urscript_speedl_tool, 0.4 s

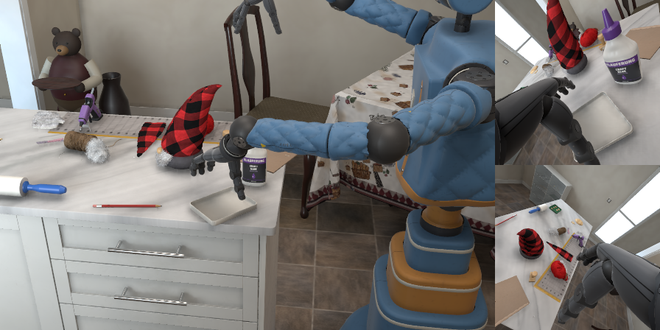R 33 444 1630, 0 100 0, -99 0 13, 96, tips 17 -13 122, 29 106 124, 6 107 125, -18 107 121. L -55 723 1226, -2 100 3, 62 4 -78, 96, tips 17 29 114, 31 -122 113, 6 -123 115, -20 -122 111. Camera 1715, 0 48 88, 100 -1 0

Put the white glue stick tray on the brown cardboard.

speedl(in_tool([0.000, 0.000, 0.000, 0.00, 0.00, 0.00]), a=5) # right
rq_move(0) # right
set_thumb([0.000, 0.000, 0.000]) # right
set_index([0.000, 0.000, 0.000]) # right
set_middle([0.000, 0.000, 0.000]) # right
set_ring([0.000, 0.000, 0.000]) # right
speedl(in_tool([0.005, 0.002, 0.104, 0.00, 0.00, 0.03]), a=5) # left
rq_move(0) # left
set_thumb([0.000, 0.000, 0.000]) # left
set_index([0.000, 0.000, 0.000]) # left
set_middle([0.000, 0.000, 0.000]) # left
set_ring([0.000, 0.000, 0.000]) # left
